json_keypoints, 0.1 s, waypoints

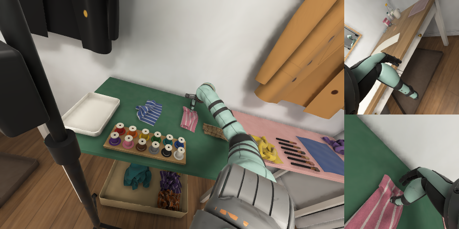R 401 -751 38, 0 0 -100, 44 -90 0, 44, tips 13 11 104, 18 68 105, 3 68 105. L 666 220 168, 0 0 -100, -99 -16 0, 81, tips 13 10 103, 18 -89 104, 3 -89 105. Base. Head -55 30. Camera 211 -76 500, 31 -71 -63, -78 -57 26
{"right": {"points": [401.1, -750.7, 157.7, 387.2, -721.9, 37.7, 415.4, -779.6, 37.8], "thumb": [12.7, 10.8, 104.5], "index": [17.6, 67.8, 105.4], "middle": [3.2, 67.5, 104.8]}, "left": {"points": [666.5, 220.2, 288.0, 616.7, 211.8, 168.1, 715.9, 228.1, 167.9], "thumb": [12.7, 10.3, 103.3], "index": [17.8, -89.0, 104.3], "middle": [3.4, -89.5, 105.3]}, "base": [0.0, 0.0, 0.000], "head": [-0.961, 0.523]}

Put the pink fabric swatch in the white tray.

{"right": {"points": [401.7, -748.1, 139.7, 387.2, -719.3, 19.7, 416.2, -776.6, 19.7], "thumb": [12.6, 10.9, 104.5], "index": [17.3, 68.2, 105.4], "middle": [3.3, 67.2, 105.4]}, "left": {"points": [666.3, 220.1, 288.0, 616.8, 211.0, 168.1, 715.8, 228.5, 168.0]}, "base": [-0.5, -0.5, -0.001], "head": [-0.955, 0.523]}
